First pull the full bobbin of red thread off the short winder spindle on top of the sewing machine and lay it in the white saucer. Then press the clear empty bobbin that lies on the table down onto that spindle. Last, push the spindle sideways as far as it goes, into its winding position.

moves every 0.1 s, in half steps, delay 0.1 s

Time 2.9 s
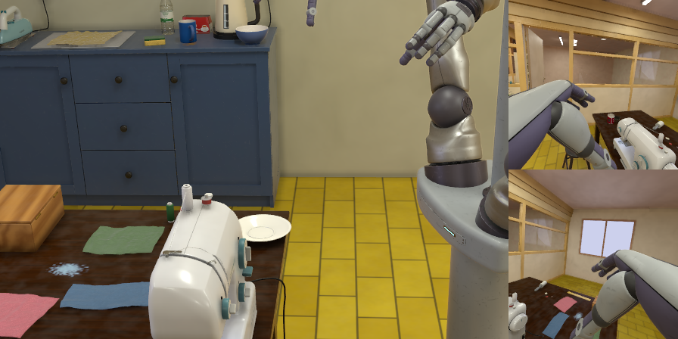C521 R517585704457571444413451504106t516488636i528615637m506616638r482616634 L571592614429565474502539592105t517512636i528385637m505384638r482384634

hold
Lm500501500
Lm500519500r501510502
Lm500542495r504541499
Lm500565476r506569479
Li500501500m500561461r505570459
Lr503544463
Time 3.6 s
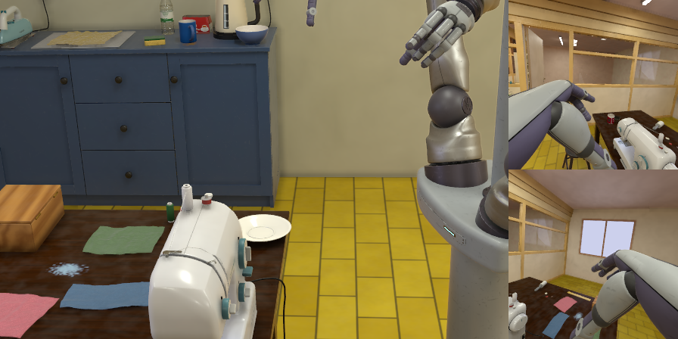C521 R517585704457571444413451504106t516488636i528615637m505616638r482616634 L571592614429565474502539592084t517512636i528385637m505438627r487438627

hold
Lr500505490
Li500501500m500501498r500503491
L492504498497504499500t500494501i499509501
L480512494492508498500t500489501i499514501
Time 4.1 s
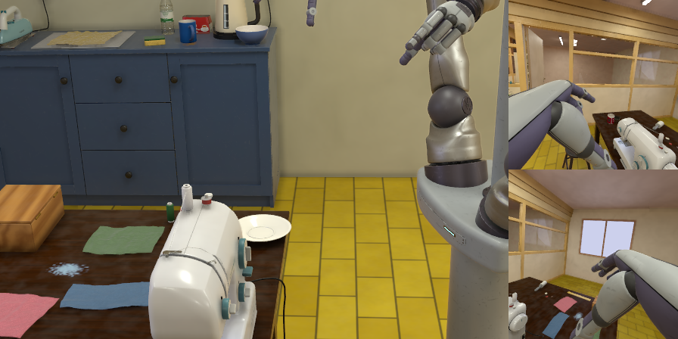C521 R517585704457571444413451504106t516488636i528615637m506616638r482616634 L571592614429565474502539592070t517512636i528387637m506464599r489468591

L469518488486512499500t500488501i499514501
L461522486483518499500t500488500i499512500
L456526485481520500500t500489500i499511500
L452528482480522498500t500488500i499510500
L449530482478524499500t500488500i499511500
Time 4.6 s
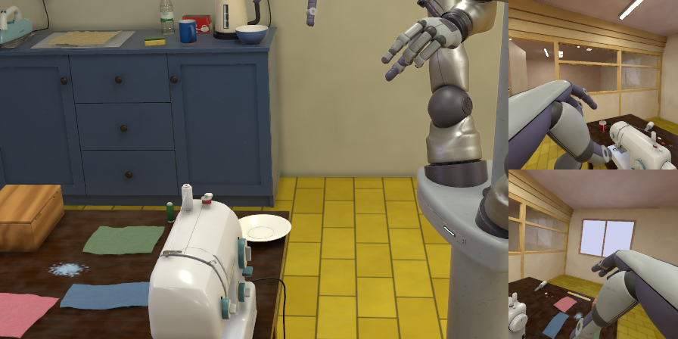C521 R517585704457571444413451504106t516488636i528615637m506616638r482616634 L559598610426562476518553583040t517493637i526409638m506464599r489469589

L447530478477526497500t500489500i499511500
L449530477479526496500t500490500i499512500
L449530477479528496500t500491500i500506500
L449528477479528496500t500491500i500506500
L449526475480528494500t500498500i499507499m500500499r500501499
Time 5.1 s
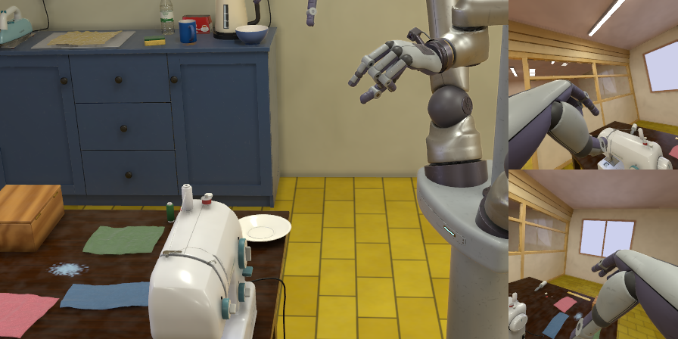C521 R517585704457571444413451504106t516488636i528615637m506616638r482616634 L545606604423561482538567563018t517477637i525422639m506464599r489469589

L448524473480528491500t501489498i499517496m500501496r500502495
L448522473482528490500t500498500i500500499m500499500r500501500
L449518475484528489500t500498500i501495501m500500501r500500501
L452516475486528488500i501491502
L452514478487526487500m500500501r500499501
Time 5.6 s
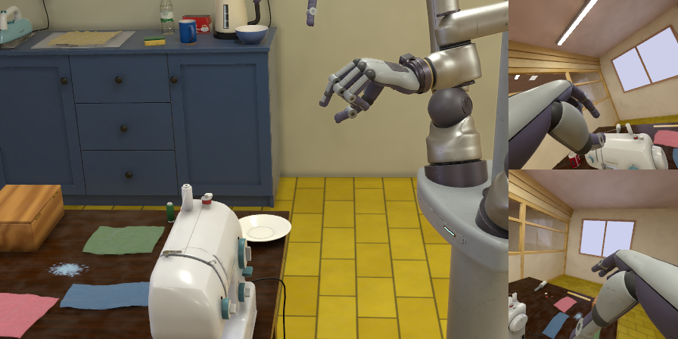C521 R517585704457571444413451504106t516488636i528615637m505616638r482616634 L533611597425566491558571541011t517473637i525426638m505464598r489470588

L452514478492524486500
L452514482496522486500
L452514487502518487500
L450516491502518487500
L449516493497516488500
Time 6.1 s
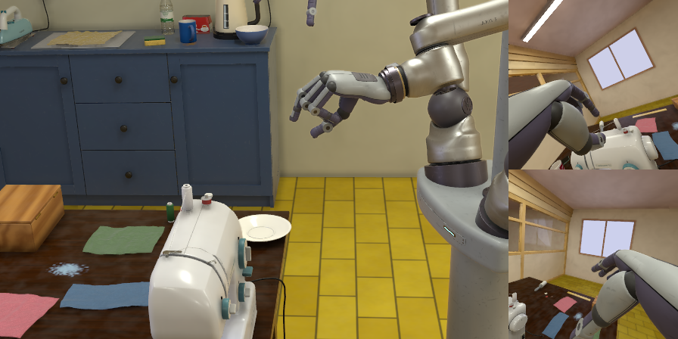C521 R517585704457571444413451504106t516488636i528615637m505616638r482616634 L520616593434575504573563525012t517473637i525425638m505464598r489469588

L447518494490514487500
L447518494486514488500
L447518497482514485500
L446518500479512485500
L445518505476510484500
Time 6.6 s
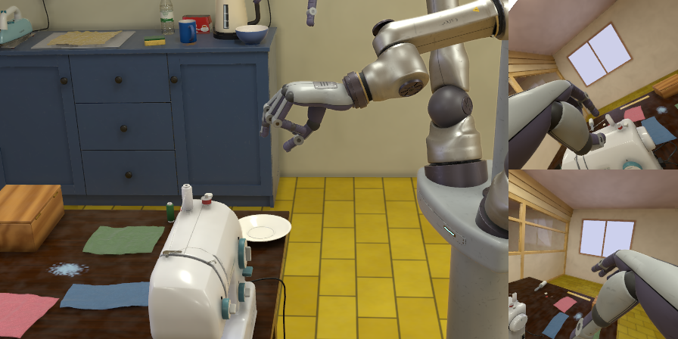C521 R517585704457571444413451504106t516488636i528615637m505616638r482616634 L506621591446584503584554506012t517473637i525425638m505464598r489469588

L447518504475508482500
L447518509474504483500
L448518511472502484500
L448520515470502485500
L448520515468502486500
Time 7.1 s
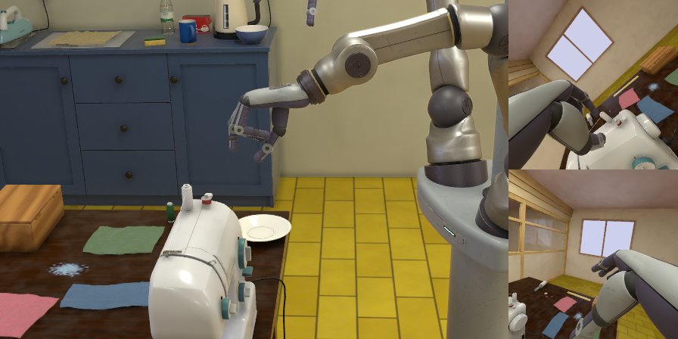C521 R517585704457571444413451504106t516488636i528615637m506616638r482616634 L492627592461591485592538490012t517473637i525425638m506464599r489469588

L450522518468500486500
L455522518469498488500
L458522519469496491500
L460522519470496493500
L466520518475498494500
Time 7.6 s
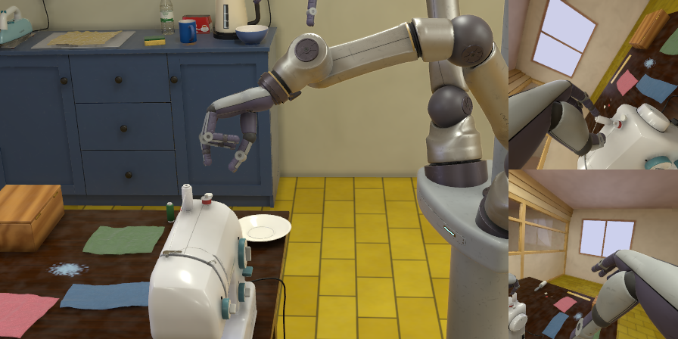C521 R517585704457571444413451504106t516488636i528615637m505616638r482616634 L479634597475586456597520483012t517473637i525425638m506464599r489469588

L473518514479498496500
L483512510485500498500
hold
hold
hold
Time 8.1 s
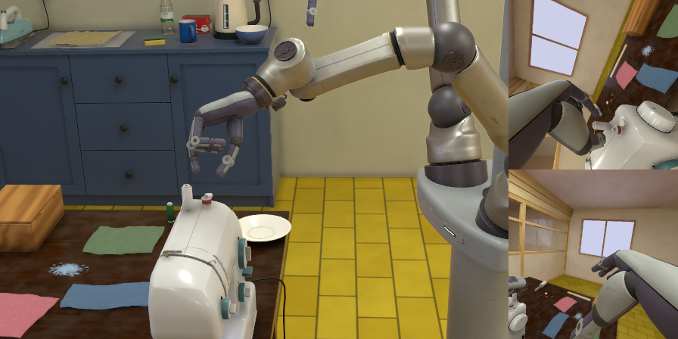C521 R517585704457571444413451504106t516488636i528615637m505616638r482616634 L475636598477582447597516482012t517473637i525425638m506464599r489469588

L499502498
L498514497
L498526492
L494540487
L493548485
L494544490
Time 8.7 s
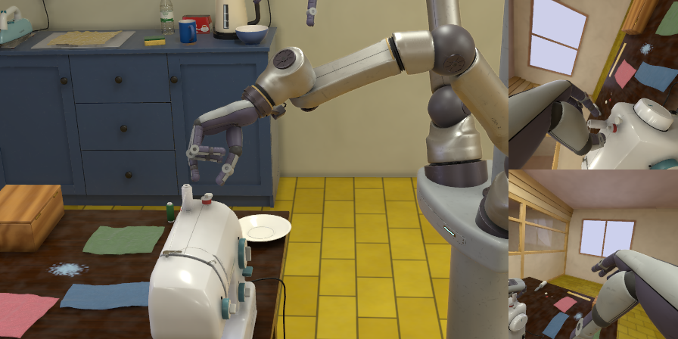C521 R517585704457571444413451504106t516488636i528615637m505616638r482616634 L474641597477582447597516482012t517473637i525425638m506464599r489469588

L497530495
L500522496
L500518496
hold
L500504500
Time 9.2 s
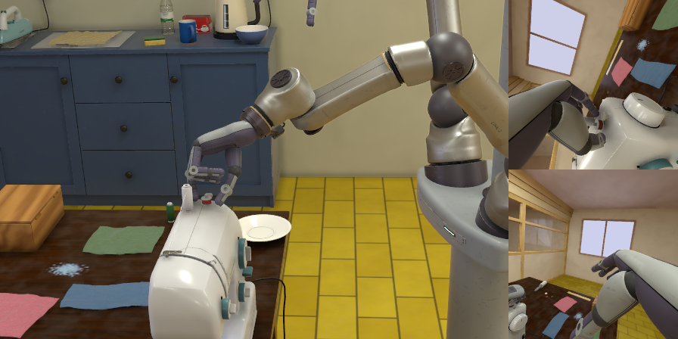C521 R517585704457571444413451504106t516488636i528615637m505616638r482616634 L474650595477582447597516482012t517473637i525425638m505464599r489469588

hold
hold
Lt500495500i500504500
hold
Lt500495500i500505500
Lt499496500i499506500
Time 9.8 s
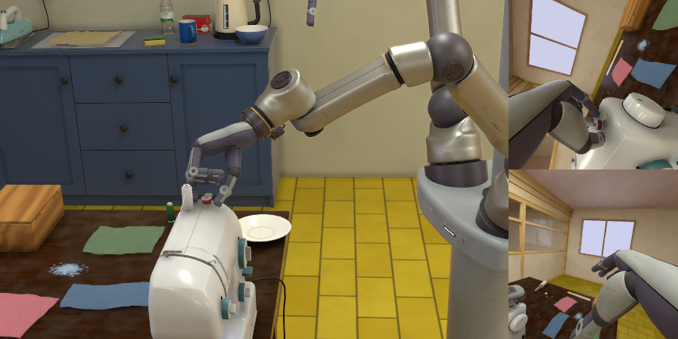C521 R517585704457571444413451504106t516488636i528615637m505616638r482616634 L473650595476582447597516482008t517470637i525426638m505464599r489469588

Lt499496500i499506500
Li499507499
Lt500501500i499508499
Li499508499
hold
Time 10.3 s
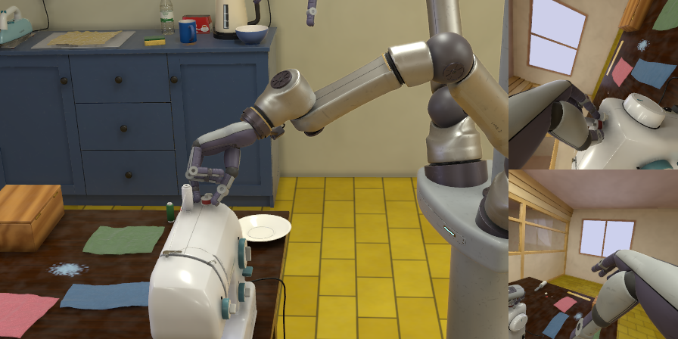C521 R517585704457571444413451504106t516488636i528615637m505616638r482616634 L473650595476582447597516482002t516467637i524431639m505464599r489469588

Li499507500
Lt501498500i500503499
Lt501491498i499510496m500501498r500501498
Lt502484495i499517492m500502495r500502495
Lt502480494i498521491
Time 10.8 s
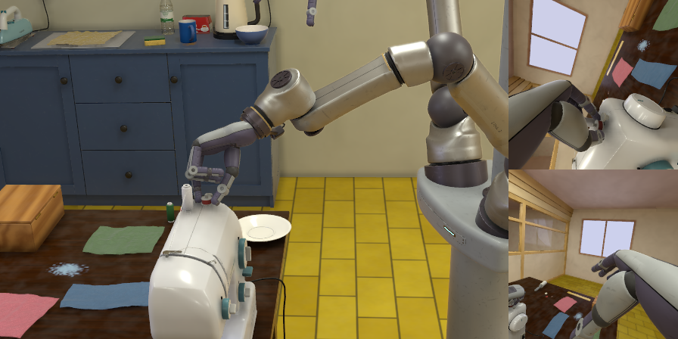C521 R517585704457571444413451504106t516488636i528615637m505616638r482616634 L473650595476582447597516482000t516466637i524435638m506464598r489470587

Lm500502495r500501495
Lm500502495r500501495
Lm500502495r500501495
Lm500502495r500501495
Lm500502495r500501495
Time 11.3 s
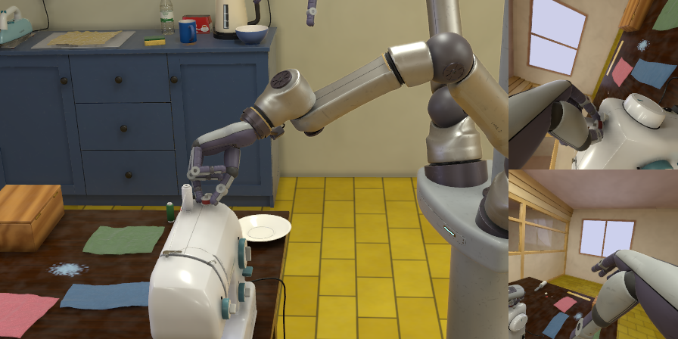C521 R517585704457571444413451504106t516488636i528615637m505616638r482616634 L473650595476582447597516482000t516465636i524436638m505467591r489472579

L501500497m500501495r500501495
L501488497m500501495r500501495
L502474499m500501495r500500496
L500462500m500501495r500499497
L500460500m500501495r500499498
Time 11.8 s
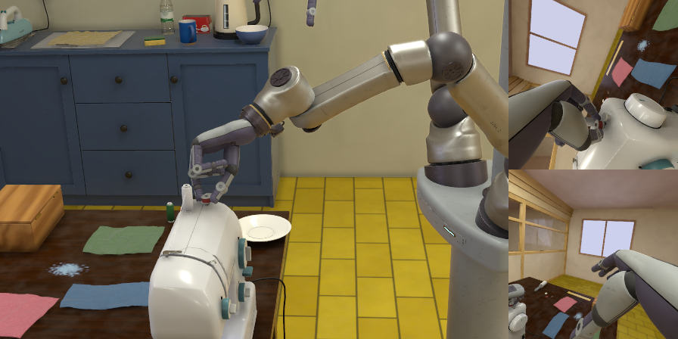C521 R517585704457571444413451504106t516488636i528615637m506616638r482616634 L473647595477582448597516482000t516465637i524436638m506468584r489473572

L500460500
L501474502m500500497r500500499
L501492502
L500502500t504485495i498517493m500499498
Lt504491497i499511496
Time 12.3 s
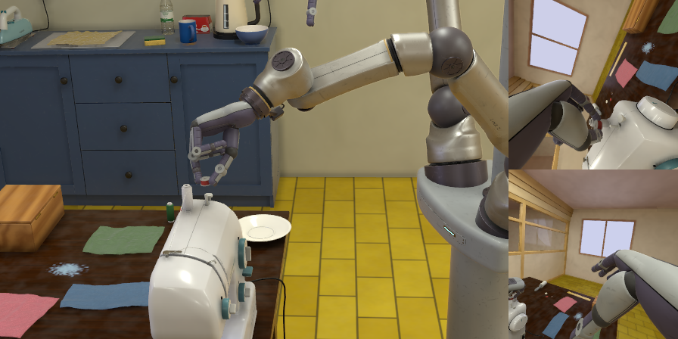C521 R517585704457571444413451504106t516488636i528615637m506616638r482616634 L474640595477582447597516482000t515464636i524436638m505469580r489472570

Lt504493498i499509497
Lm500500499
L501500502
L503500512
L507498526
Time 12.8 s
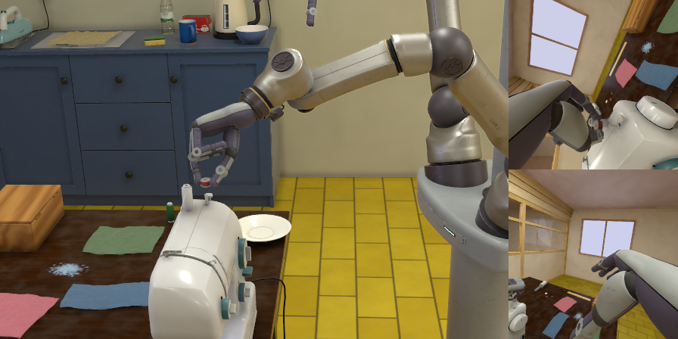C521 R517585704457571444413451504106t516488636i528615637m505616638r482616634 L474640595477582447597516482000t516466636i524436638m506468578r489472570

L513498548500502500500
L517498571500504500500
L522504590500504500500
L525512595500504500500t502489497i499511496
L526522597500506500500t502487496i499513495
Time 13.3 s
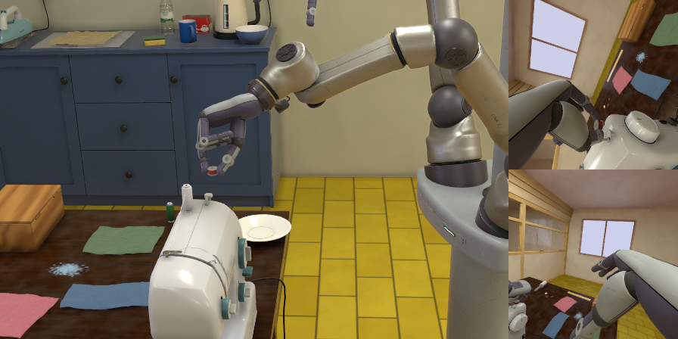C521 R517585704457571444413451504106t516488636i528615637m505616638r482616634 L477640610476582448597516480000t516466636i524436638m506468578r489472570

L527528594498506501500t502486496i499515495
L524538593500506500500t503484495i499517493
L523546589500504500500t503482494i498519492
L524554586500504500500t504481494
L522556583500506500500
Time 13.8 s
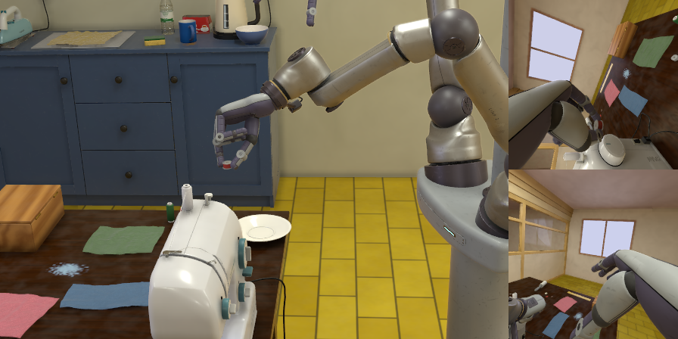C521 R517585704457571444413451504106t516488636i528615637m505616638r482616634 L483649636473581448595516475000t516465636i524436638m506468578r489472570

L521560581500506500500
L521560581500506500500
L523560580
L523560580500504500500
L521560581500506500500t505484495i499516493
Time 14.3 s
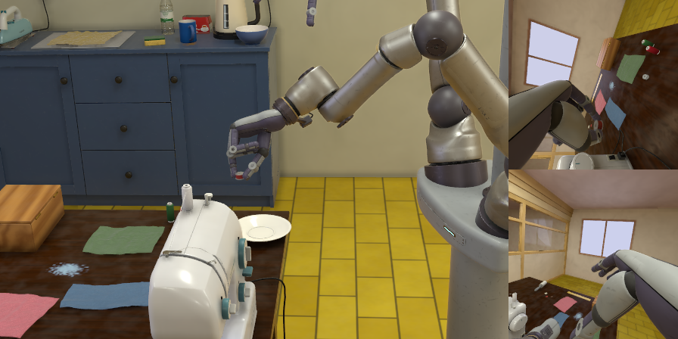C521 R517585704457571444413451504106t516488636i528615637m505616638r482616634 L489666661470580449594516470000t515465636i524436638m505468578r489472570

L523560580500506500500t505482495i499518493
L523560580500506500500t505484495i499516493
L522560578500506500500t503490497i499510496
L520564575500504500500t503492498i499508497
L518570569500504500500
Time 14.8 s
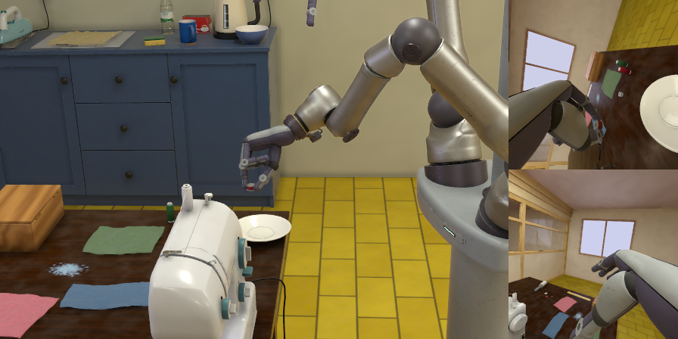C521 R517585704457571444413451504106t516488636i528615637m506616638r482616634 L494683683467580450592516465000t516465636i524436638m505468578r489472570

L516574558500506500500i499509497
L512570539t502491498i499510497
L507554524500504500500i499509497
L504534514
L500516504
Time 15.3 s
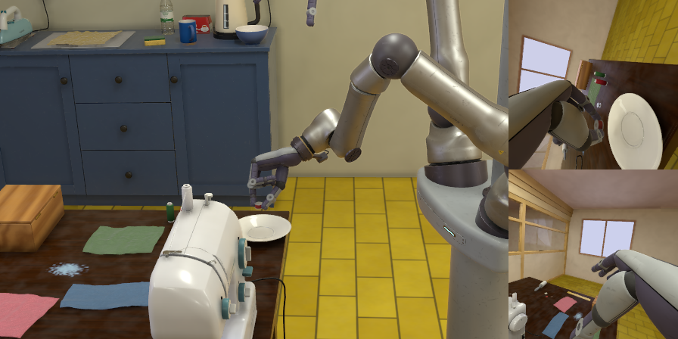C521 R517585704457571444413451504106t516488636i528615637m506616638r482616634 L497700695465580451591516462000t517465637i524435638m505468578r489472570

hold
hold
hold
L501510497
L501524497
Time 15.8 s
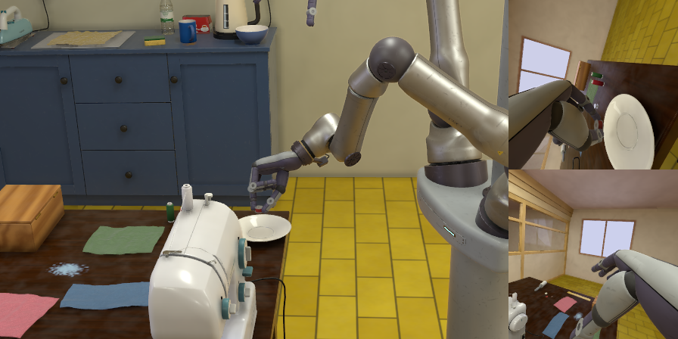C521 R517585704457571444413451504106t516488636i528615637m505616638r482616634 L497702695465580451591516462000t517465637i524435638m505468578r489472570

L501540495
L500546493
L500542493
L501530497
L500520500
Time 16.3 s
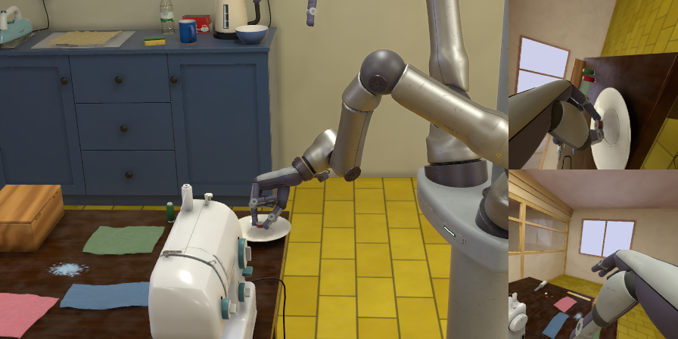C521 R517585704457571444413451504106t516488636i528615637m505616638r482616634 L497712693465580451591516462000t517465637i524435638m506468578r489472570

L500516500
L500510500
hold
Li499510497
Li499509497
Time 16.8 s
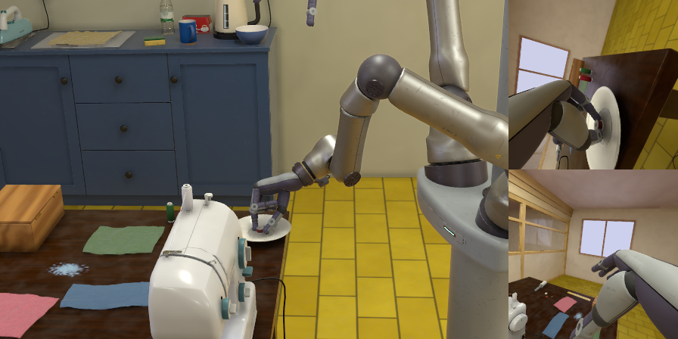C521 R517585704457571444413451504106t516488636i528615637m505616638r482616634 L497715694465580451591516462000t516465636i524435638m505468578r489472570

Lt502494498i499507498
L499500498t501498499i500502499
L499498498t500501500i500499500
Lt500501500i500499500
L500498500t500502500i500498500
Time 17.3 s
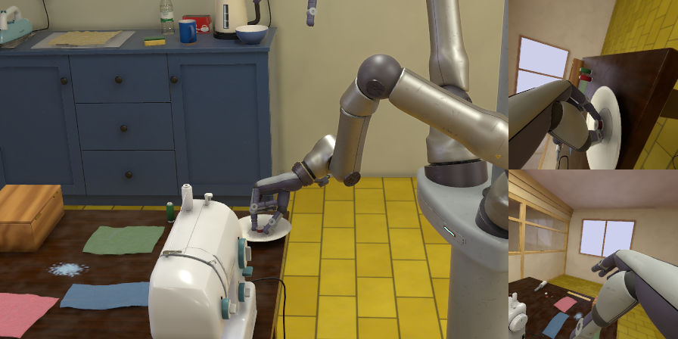C521 R517585704457571444413451504106t516488636i528615637m505616638r482616634 L497714693465580451591516462000t516466636i524434639m506468578r489472570

L500496500t500503500i500498500
L500494500t500506500i500493499m500500503r500500503
Lt500511501i501488500m500498510r500499510
Li501489500m500498510r500499512
Lt501505500m500497510r500499511
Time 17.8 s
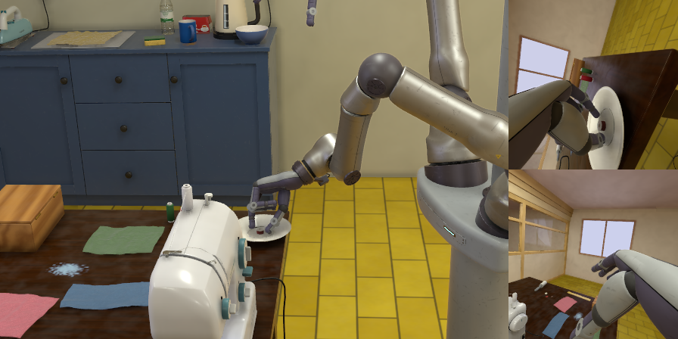C521 R517585704457571444413451504106t516488636i528615637m506616638r482616634 L497714693465580451591516462012t516475637i525425638m505467584r489472576

Lm500497509r500498508
Lm500498508r500498506
L500496500m500499507
L500484500
L494468501
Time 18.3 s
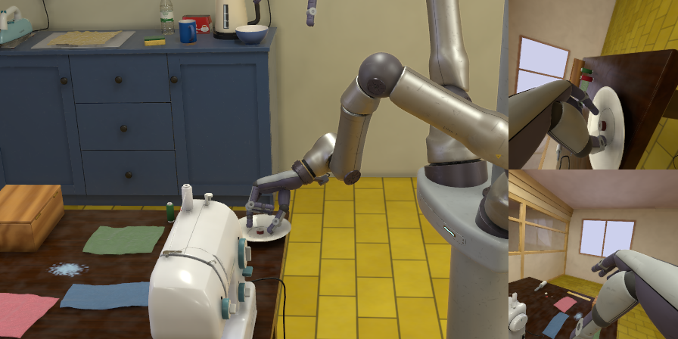C521 R517585704457571444413451504106t516488636i528615637m506616638r482616634 L497713693465580451591516462018t517477637i525420638m506464597r489470587

L479450501
L458440497m500499501
L433446494502500499500
L411460493
L403478494502500499500
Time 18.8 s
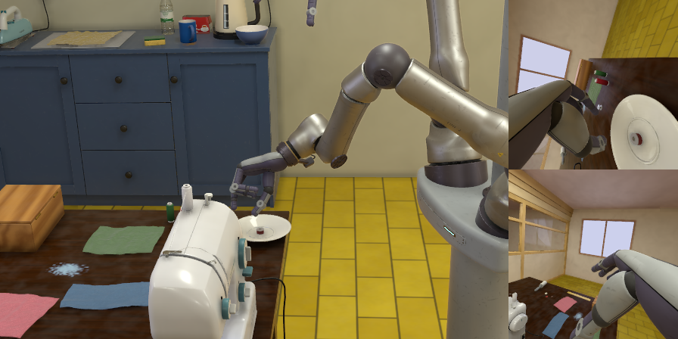C521 R517585704457571444413451504106t516488636i528615637m505616638r482616634 L486700692466580452591516462019t517477637i525420638m505463599r489469588

L400492493502500499500t500496500i500504499
L399504491i499506499m500501499
L403516494t500500501i500502500m500501500
L413524492502500499500t500499500i500501500
L430526496t500492498i499507498m500501497r500501498
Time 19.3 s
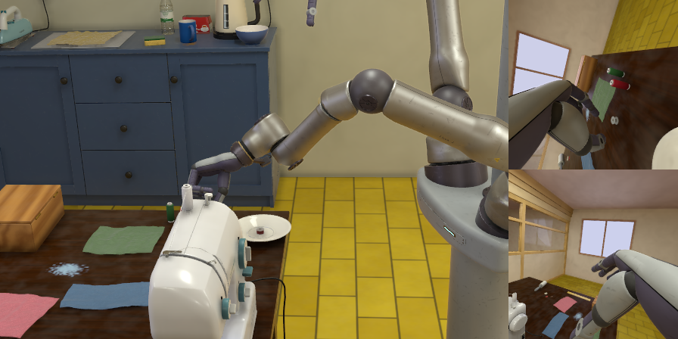C521 R517585704457571444413451504106t516488636i528615637m505616638r482616634 L459700690467582453591515462014t517475637i525424638m506464598r489469588

L451522497t500498500i500501500m500499500r500500501
L473516498t500494499i499505499m500500498r500500498
Lt500503501i501496501m500499502r500499501
L496504500
L498500501r500500502
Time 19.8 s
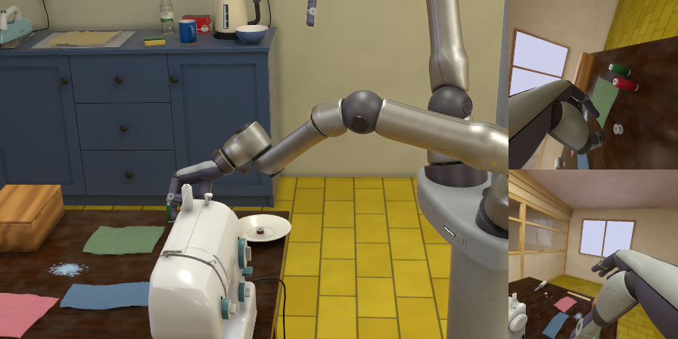C521 R517585704457571444413451504106t516488636i528615637m505616638r482616634 L450703689467582453591515462008t517471636i524427637m505464598r489469587

hold
L500504500
L498514497
L496526493
L495542491
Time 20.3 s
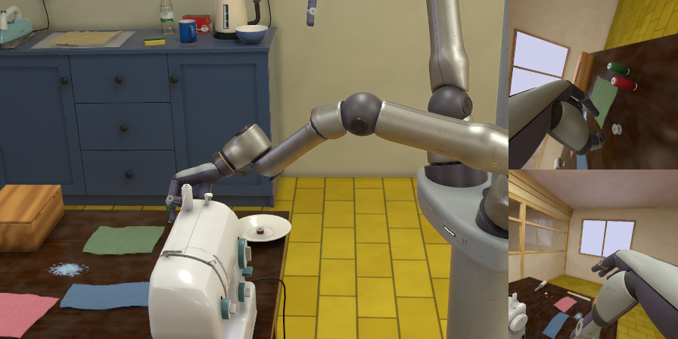C521 R517585704457571444413451504106t516488636i528615637m505616638r482616634 L450706688467582453591515462012t517473637i525425638m505464599r489469589

L495546491
L495540491
L497528495
L498520497
L499516498
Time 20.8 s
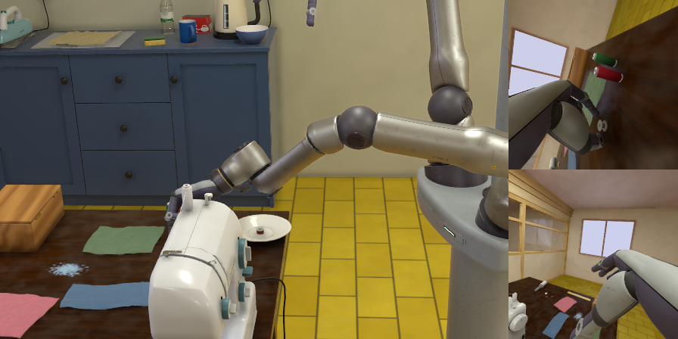C521 R517585704457571444413451504106t516488636i528615637m506616638r482616634 L449715687467582453591515462012t517473637i525425638m506464599r489469589

L499510498
hold
L499508498t502501500
Lt503502500
Lt502496500i500503500
L502504499
L503502501t502497501i500504501
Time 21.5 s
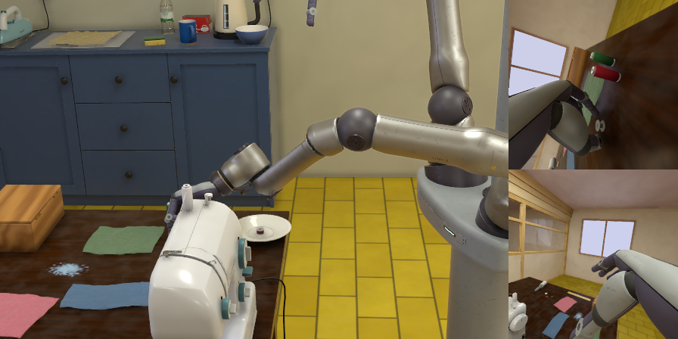C521 R517585704457571444413451504106t516488636i528615637m506616638r482616634 L449716687467582453591515462011t514472636i525426638m505464599r489469589

Lt502496500i500504500
L500500500t502496500i500504500
Lt502495500i499506500
hold
Lt501496500i499505500
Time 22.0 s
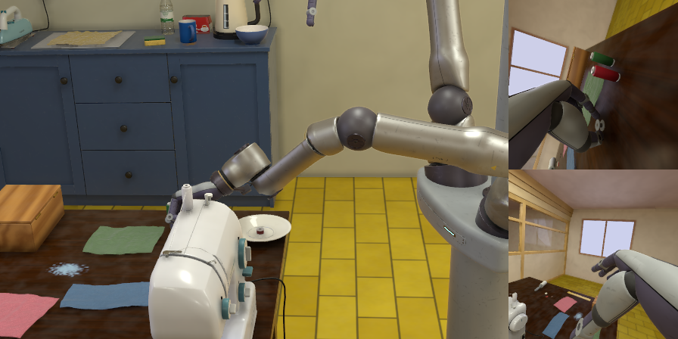C521 R517585704457571444413451504106t516488636i528615637m506616638r482616634 L449716687467582453591515462002t515467637i524432638m505464599r489469589

Lt501498499i500503499
L500498500t502492498i500508497m500501497r500501497
L500492500t502489497i499511496m500502495r500502495
L500482500t502493499i500506498m500502495
L500472500t502494498m500502495r500501495
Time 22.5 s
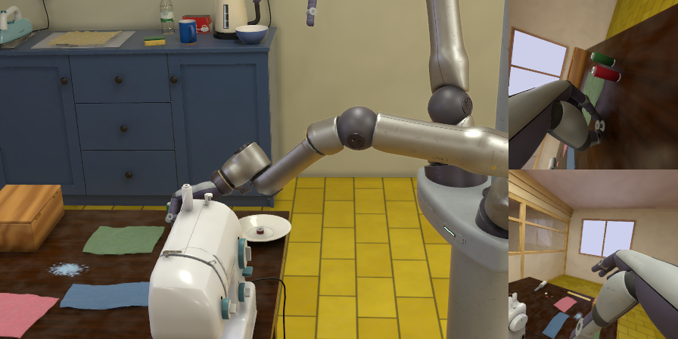C521 R517585704457571444413451504106t516488636i528615637m506616638r482616634 L449715687467582453591515462000t515466637i524435638m505465596r489471585

L500468500m500502495r500501495
L500474500m500502495r500501495
L500484500m500502495r500501495
Lm500501495r500501495
Lm500501495r500501495
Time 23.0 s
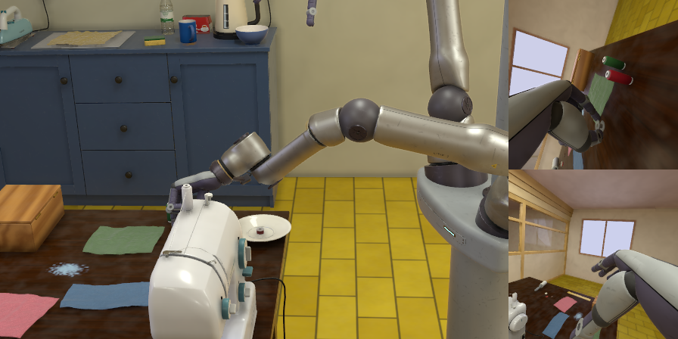C521 R517585704457571444413451504106t516488636i528615637m505616638r482616634 L449709687467582453591515462000t515466636i524435638m506467589r489472578

Lm500501495r500500496
Lt501494499m500501495r500499497
L500496500
L501486497m500500497r500499498
L503468489500498500500
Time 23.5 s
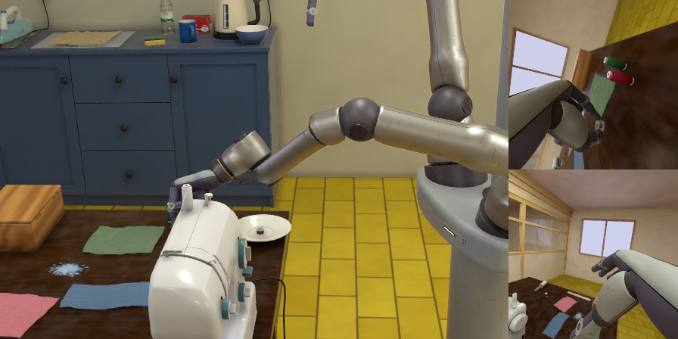C521 R517585704457571444413451504106t516488636i528615637m505616638r482616634 L449708687467582453591515462000t515466636i524435638m506468582r489472573

L504446476
L507428465500496500500
L510420452500494500500
L514422442500494500500
L515424432500496500500
